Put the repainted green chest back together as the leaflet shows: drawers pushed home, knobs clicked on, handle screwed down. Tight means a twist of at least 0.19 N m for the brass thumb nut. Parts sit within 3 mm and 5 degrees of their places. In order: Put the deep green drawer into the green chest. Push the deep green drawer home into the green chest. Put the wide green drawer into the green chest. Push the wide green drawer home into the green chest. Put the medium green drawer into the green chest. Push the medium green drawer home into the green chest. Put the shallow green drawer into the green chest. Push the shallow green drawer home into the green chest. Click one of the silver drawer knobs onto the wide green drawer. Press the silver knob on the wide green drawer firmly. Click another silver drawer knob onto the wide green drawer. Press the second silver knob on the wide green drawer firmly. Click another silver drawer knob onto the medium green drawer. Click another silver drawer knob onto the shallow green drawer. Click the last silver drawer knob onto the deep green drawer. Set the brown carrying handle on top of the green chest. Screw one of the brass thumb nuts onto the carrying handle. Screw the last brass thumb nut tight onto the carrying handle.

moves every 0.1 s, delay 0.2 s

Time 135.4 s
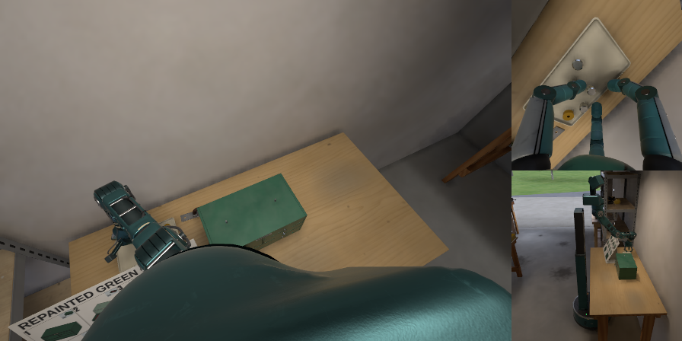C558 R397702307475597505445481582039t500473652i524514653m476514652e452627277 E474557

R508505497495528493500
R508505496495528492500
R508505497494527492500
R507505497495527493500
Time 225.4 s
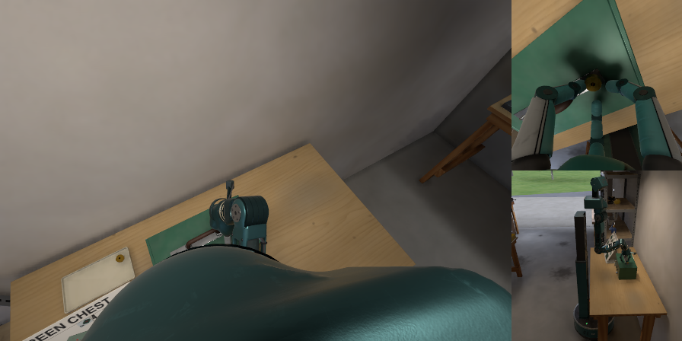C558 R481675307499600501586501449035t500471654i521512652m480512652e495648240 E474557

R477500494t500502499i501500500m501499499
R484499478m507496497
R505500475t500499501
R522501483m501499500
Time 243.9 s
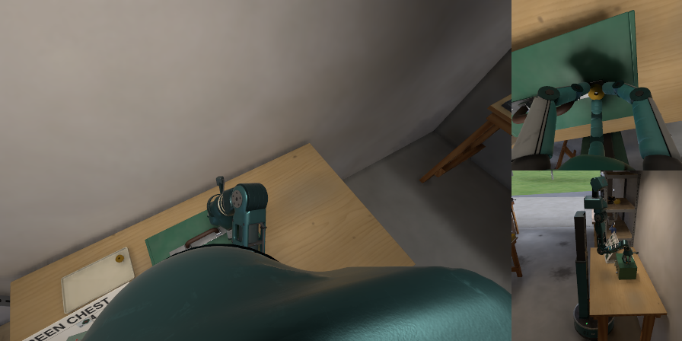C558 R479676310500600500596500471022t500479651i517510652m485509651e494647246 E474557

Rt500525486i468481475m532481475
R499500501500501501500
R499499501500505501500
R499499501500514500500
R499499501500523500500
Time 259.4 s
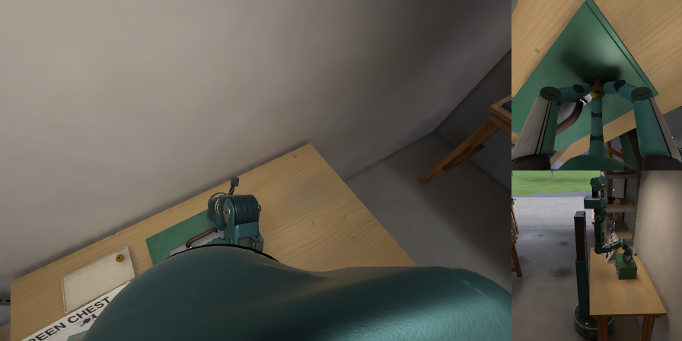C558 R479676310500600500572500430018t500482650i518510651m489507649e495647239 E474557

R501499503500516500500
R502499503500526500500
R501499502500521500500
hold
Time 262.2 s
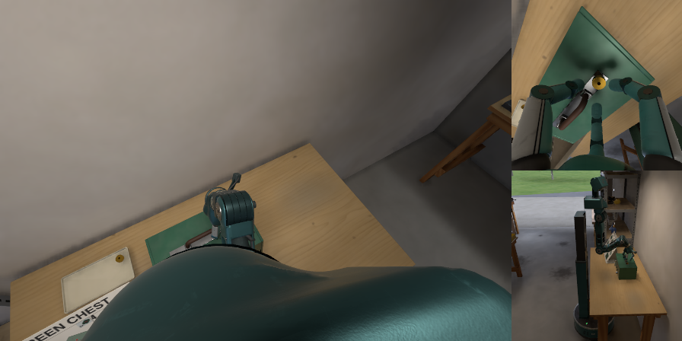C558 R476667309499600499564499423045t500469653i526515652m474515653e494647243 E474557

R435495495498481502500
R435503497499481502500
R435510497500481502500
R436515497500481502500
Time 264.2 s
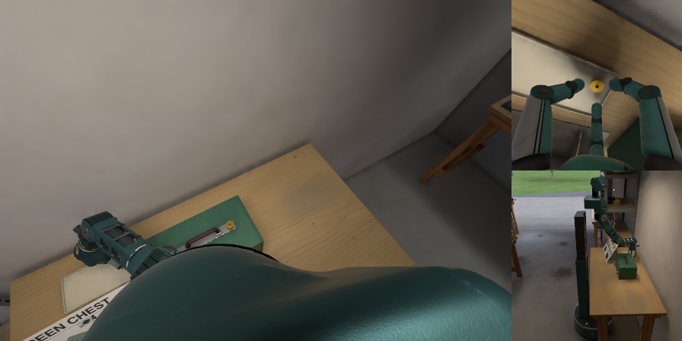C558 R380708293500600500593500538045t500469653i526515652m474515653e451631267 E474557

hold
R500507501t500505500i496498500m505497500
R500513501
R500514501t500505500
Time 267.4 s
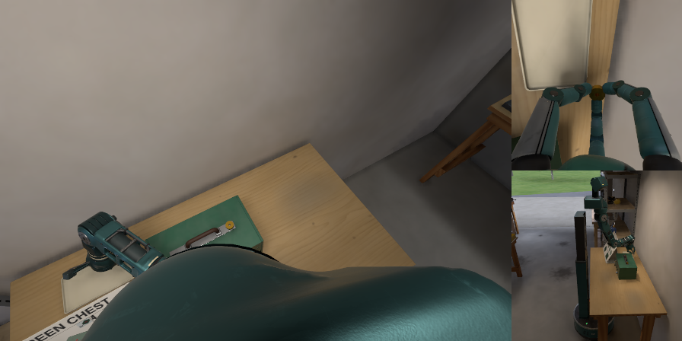C558 R382695298458584534490459591019t500483652i516510651m485508652e461638261 E474557

R503491502513473501500
R503491503513473500500t500520490i477487486m525485483
R503491503513473500500t500517491i480488488m522487486
R504491502513473500500t500520490i477487486m525485483
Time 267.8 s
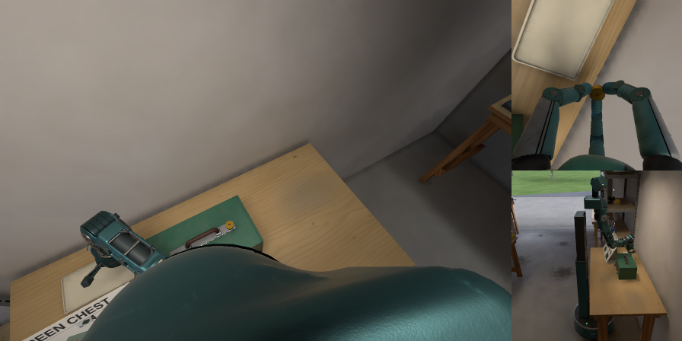C558 R383691298444577529457443570019t500483652i516510651m485508652e464640260 E474557

R505491501513473499500t500522488i475485484m527484481
R506491501513473499500t500523487i474485482m528483479
R506490501513473499500
R508490500513473498500
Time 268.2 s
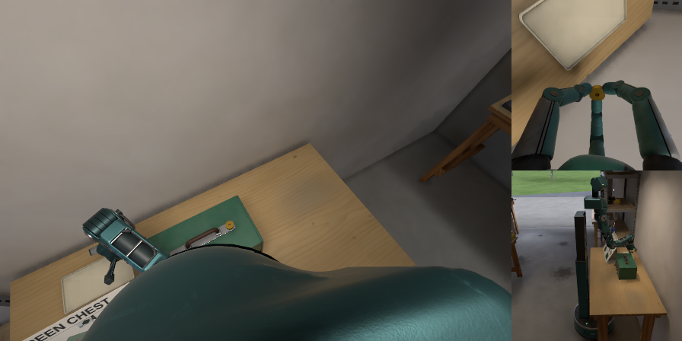C558 R385687299435573519435433536019t500483652i516509651m485508652e466641259 E474557

R509490500513473497500
R510490499512473497500
R512489499512472496500
R514489498512472496500
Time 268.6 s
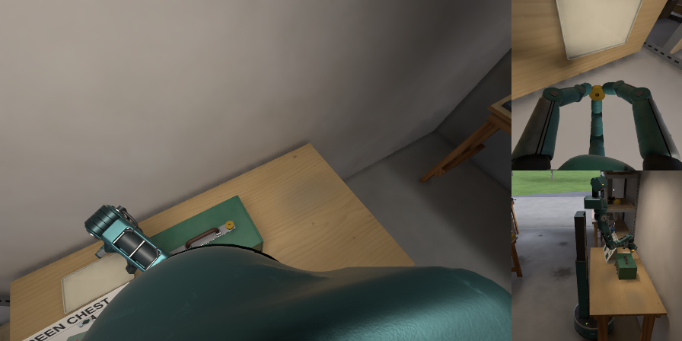C558 R388683299432573506427432495019t500483652i516509651m486508652e468642259 E474557

R515489498512473495500
R517490498512473495500
R519490497512472494500
R521490496511472494500
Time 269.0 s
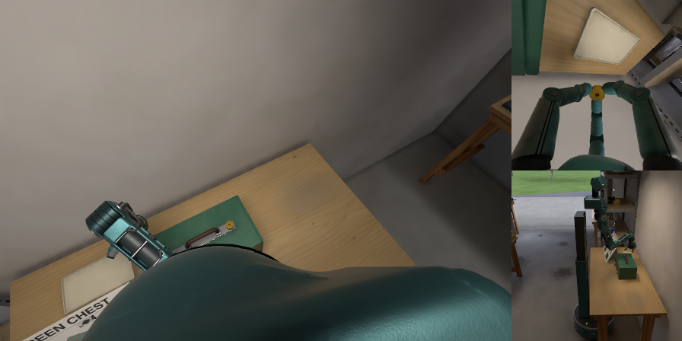C558 R394678298437577492433441455019t500483652i516509651m486508652e470642258 E474557

R522489495511473493500
R524490495511473493500
R526491494511473492500
R527491494511473492500t500517491i480488488m522487486
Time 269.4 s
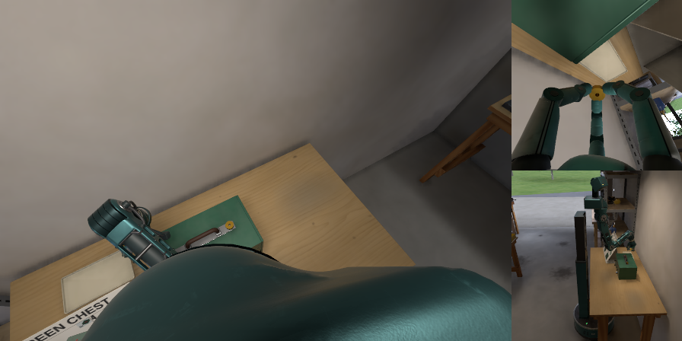C558 R404674296450585482453457423019t500483652i516509651m486508652e473643257 E474557

R528492494511473492500t500516492i482489490m520488487
R529493494511473491500m521488487
R530494493511473491500
R530494493511473491500
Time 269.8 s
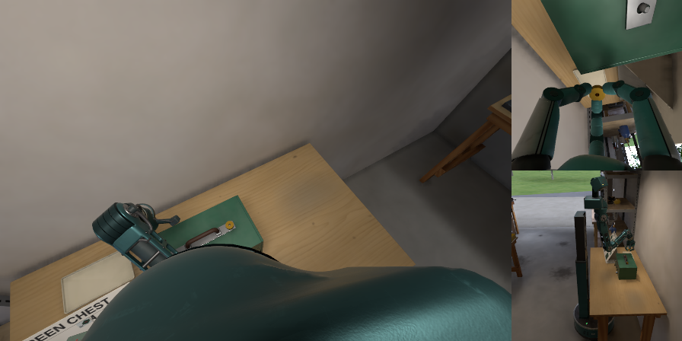C558 R417670293471594481488477403019t500483652i517510651m485508652e478645253 E474557

R531495493511473491500
R531496493512473491500
R531497493512474491500
R529498493511475491500
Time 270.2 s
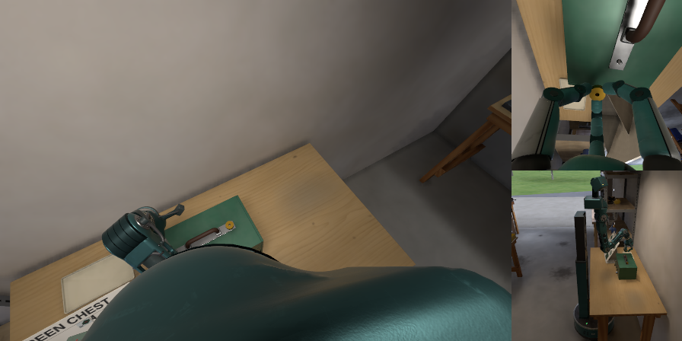C558 R429668291487598488520491402019t500483652i517510651m485508652e483646249 E474557

R520505495507483494500
R510512498503492497500
R503511500501497499500
hold
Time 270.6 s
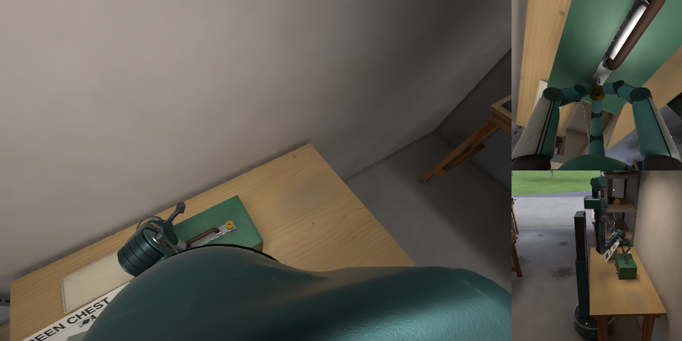C558 R440669289499600499547500412019t500483652i517510651m485508652e493647242 E474557

hold
hold
hold
R500503500
R500506501
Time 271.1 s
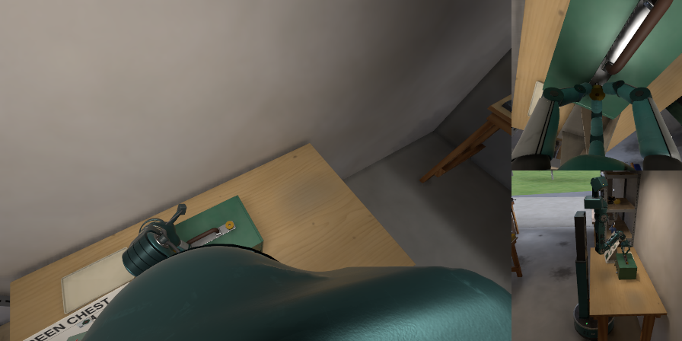C558 R440671289500600500549500413019t500483652i517510651m485508652e495647241 E474557

R500508501
R500508500
R500507499
R500506500500504500500
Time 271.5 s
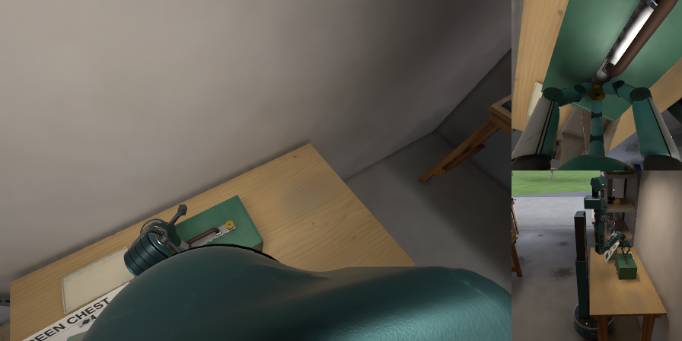C558 R440673289500600500549500413019t500483652i517510651m485508652e496647240 E474557

R500504500500522500500
R500502500500541500500t500517491i479488488m522487486
R500502500500551500500t500520490i477486486m524485484
R500502500500550500500t500522488i475485483m527484481
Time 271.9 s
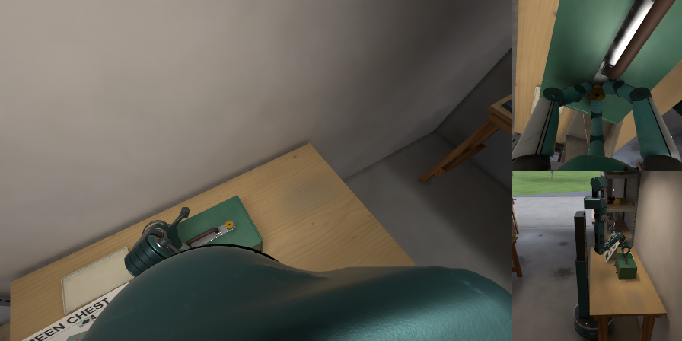C558 R440675289500600500538500407019t500483652i517510652m485508652e495647240 E474557

R500502500500532500500t500523487i473484482m528483480
hold
hold
R500501500500501499500
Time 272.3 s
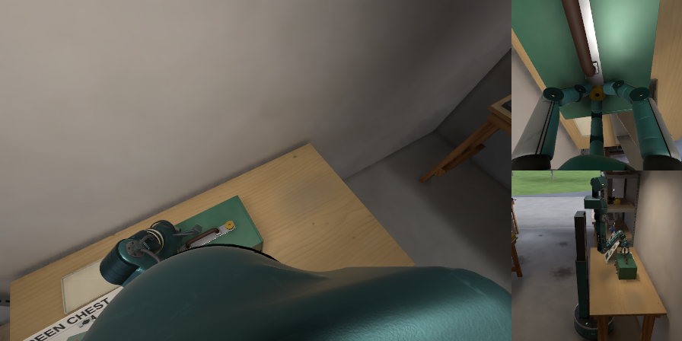C558 R440676289499600501476500403019t500483652i516510651m486508652e489647244 E474557

hold
hold
R500500500499500500500t500517491i479488488m522487486
Rt500506497i493496496m508495496
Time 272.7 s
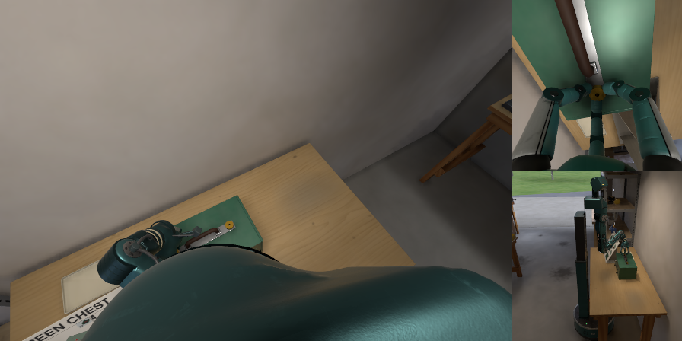C558 R440675289499600501474501403019t500483652i516509651m486508652e488647244 E474557

R500500500t500499500i501500500m499500500
R500499500500499500500t500499500
R500499499500493499500t500499500i501501500m499501500
R502498500499487498500t500498500i501501500m499501500
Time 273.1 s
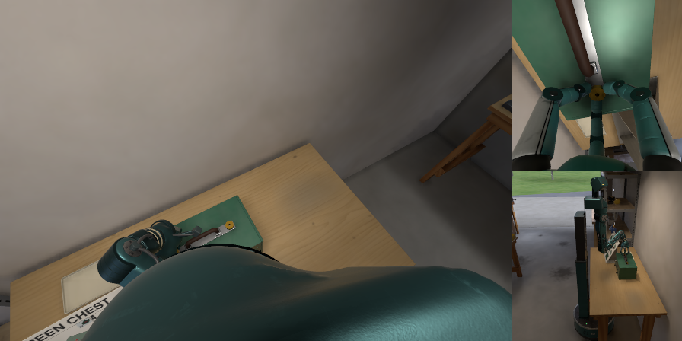C558 R440675289499600500474500403021t500481652i517510652m485509652e488647244 E474557

R510498504499484499500t500497500i503502500m497502500
R515499509500484500500t500497499i502501500
R500500511500490500500t500499499i500500499m500500498
R483501508i499499500m506496497
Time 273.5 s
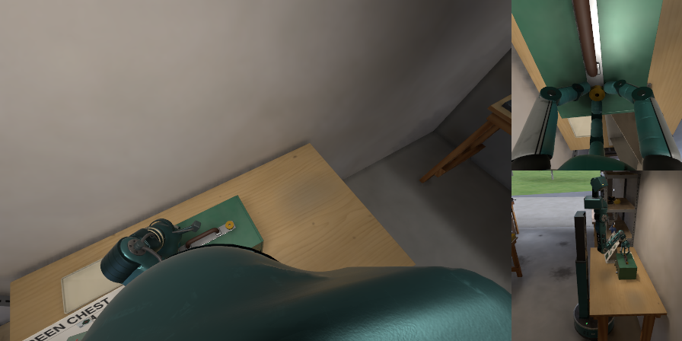C558 R442675290501600499490499401028t500479652i519511652m480512654e490647244 E474557

R478501494m508495496
R486500478m503498499
R503500476501500501500t500500501i493496498m500500501
R521500485i492496497
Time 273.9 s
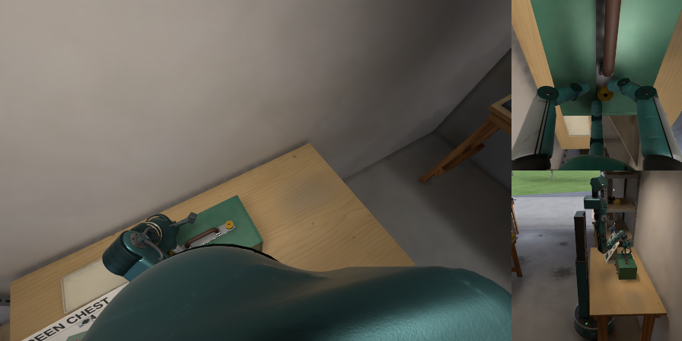C558 R438675291502600499498499400033t500477651i526515654m480511652e487647245 E474557

R526501505i498499499m499501500
R519501520t500508497m499500500
R496500522t500506498i501501501
R477500515t500501500
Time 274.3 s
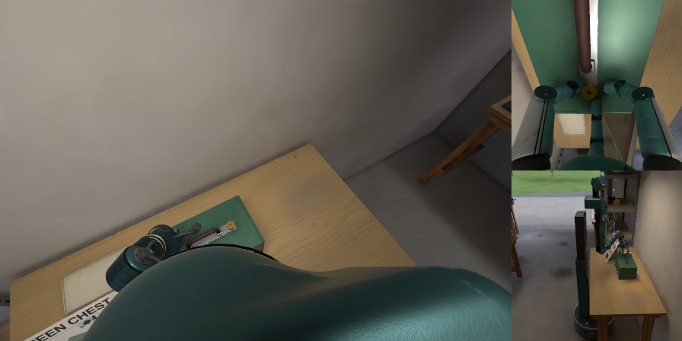C558 R444675287501600500499500400031t500473654i518511651m480511652e495647241 E474557

R474500497m509495497
R485500479t500499500m504498499
R504500475t500499500m501500500
R522500484i492496497
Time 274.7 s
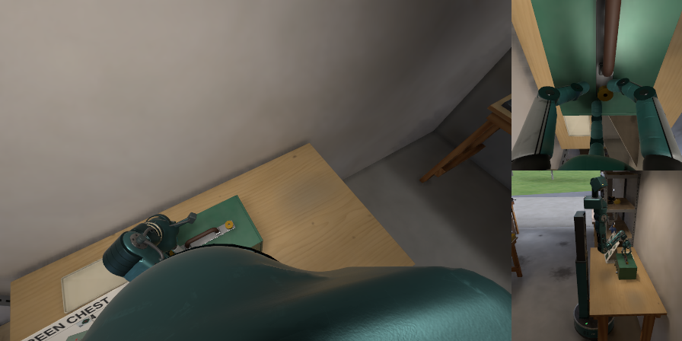C558 R438675291502600499499499400035t500477652i526515654m479512652e487647245 E474557

R526500505i498499499
R519501521t500509497
R495500523
R476500516t500501499i501501500
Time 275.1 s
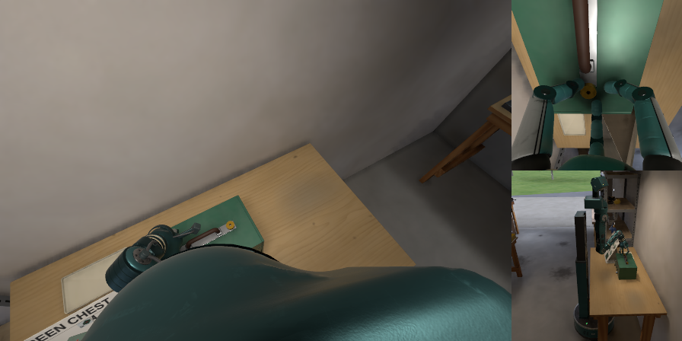C558 R443675287501600500499500400033t500472654i519511652m480512652e495647241 E474557

R475501497t500499500m509495497
R485501478t500499501m503498499
R504500475i493496499
R522499484i492496498m499500500
